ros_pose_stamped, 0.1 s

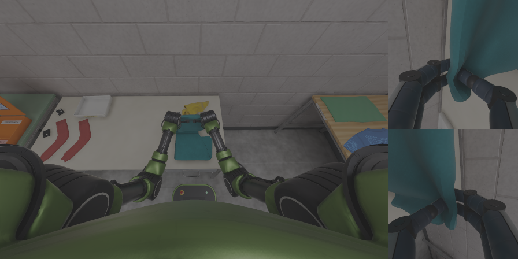R 625 -72 1042, 81 2 -58, 58 1 81, 2, tips 0 -15 143, 12 4 146, -12 4 147. L 620 119 1042, 81 2 -58, -58 -1 -81, 2, tips 0 12 143, 12 -7 147, -12 -6 146. Base. Head 0 62. Camera 98 0 1824, 47 0 -88, 0 -100 0
right_pose: {position: {x: 0.6250, y: -0.0722, z: 1.0419}, orientation: {x: 0.624, y: 0.635, z: 0.328, w: 0.318}}
right_gripper: {position: 0.0025}
right_thumb: {thumb_x: 0.0000, thumb_y: -0.0153, thumb_z: 0.1429}
right_index: {index_x: 0.0115, index_y: 0.0042, index_z: 0.1457}
right_middle: {middle_x: -0.0115, middle_y: 0.0043, middle_z: 0.1467}
left_pose: {position: {x: 0.6200, y: 0.1190, z: 1.0424}, orientation: {x: -0.637, y: 0.621, z: -0.319, w: 0.327}}
left_gripper: {position: 0.0021}
left_thumb: {thumb_x: 0.0000, thumb_y: 0.0125, thumb_z: 0.1430}
left_index: {index_x: 0.0115, index_y: -0.0075, index_z: 0.1469}
left_middle: {middle_x: -0.0115, middle_y: -0.0060, middle_z: 0.1463}
base: {forward: 0.0000, left: 0.0000, turn_left: 0.000}
head: {pan: 0.000, tilt: 1.082}

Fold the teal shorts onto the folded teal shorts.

right_pose: {position: {x: 0.6231, y: -0.0721, z: 1.0412}, orientation: {x: 0.623, y: 0.635, z: 0.328, w: 0.318}}
right_gripper: {position: 0.0004}
right_thumb: {thumb_x: 0.0000, thumb_y: 0.0122, thumb_z: 0.1275}
right_index: {index_x: 0.0115, index_y: -0.0185, index_z: 0.1328}
right_middle: {middle_x: -0.0115, middle_y: -0.0214, middle_z: 0.1312}
left_pose: {position: {x: 0.6182, y: 0.1189, z: 1.0412}, orientation: {x: -0.636, y: 0.621, z: -0.319, w: 0.328}}
left_gripper: {position: 0.0000}
left_thumb: {thumb_x: 0.0000, thumb_y: -0.0162, thumb_z: 0.1266}
left_index: {index_x: 0.0115, index_y: 0.0187, index_z: 0.1316}
left_middle: {middle_x: -0.0115, middle_y: 0.0184, middle_z: 0.1318}
base: {forward: 0.0002, left: 0.0001, turn_left: 0.000}
